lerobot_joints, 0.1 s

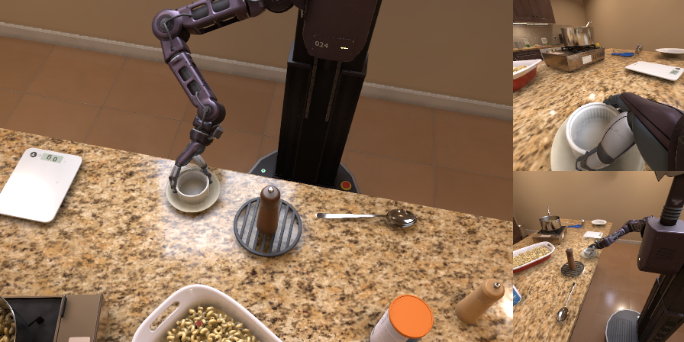R joints 33 70 -66 114 3 -57 147, 497 -303 39, 57 37 -74, 51 -86 -3, 81, tips 12 -4 104, 18 92 101, 3 89 105, -11 87 103, -24 89 85. Torso joints 767. Camera 1196 -33 1168, -57 -8 -82, -19 98 4
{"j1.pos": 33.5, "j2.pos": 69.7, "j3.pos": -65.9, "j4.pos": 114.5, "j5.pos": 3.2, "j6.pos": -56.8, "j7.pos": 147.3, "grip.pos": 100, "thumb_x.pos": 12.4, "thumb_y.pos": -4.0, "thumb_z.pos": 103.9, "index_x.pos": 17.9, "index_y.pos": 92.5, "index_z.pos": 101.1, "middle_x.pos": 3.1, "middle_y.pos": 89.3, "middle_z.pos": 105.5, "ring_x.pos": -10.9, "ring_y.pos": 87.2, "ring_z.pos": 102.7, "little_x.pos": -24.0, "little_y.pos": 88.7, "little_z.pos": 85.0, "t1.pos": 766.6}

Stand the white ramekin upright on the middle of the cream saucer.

{"j1.pos": 33.4, "j2.pos": 69.6, "j3.pos": -65.9, "j4.pos": 114.4, "j5.pos": 3.2, "j6.pos": -56.8, "j7.pos": 147.3, "grip.pos": 83, "thumb_x.pos": 12.9, "thumb_y.pos": 23.1, "thumb_z.pos": 104.4, "index_x.pos": 17.0, "index_y.pos": 80.7, "index_z.pos": 104.5, "middle_x.pos": 4.1, "middle_y.pos": 74.4, "middle_z.pos": 106.4, "ring_x.pos": -10.8, "ring_y.pos": 83.4, "ring_z.pos": 104.0, "little_x.pos": -23.9, "little_y.pos": 88.7, "little_z.pos": 84.9, "t1.pos": 766.5}
